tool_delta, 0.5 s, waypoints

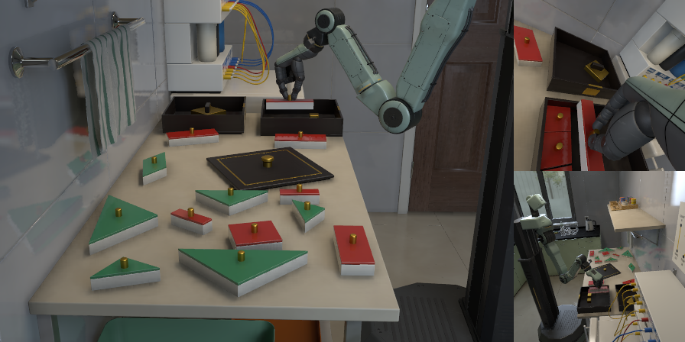R 100 418 1839, 0 100 0, -82 0 57, 1, tips 19 40 148, 22 67 150, 8 54 77, -13 51 68. Base. Camera 1332, 0 34 94, 100 0 0

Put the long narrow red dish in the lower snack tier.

R501504514499499500499t501508497i502492497m500500500r500500500 B500500500
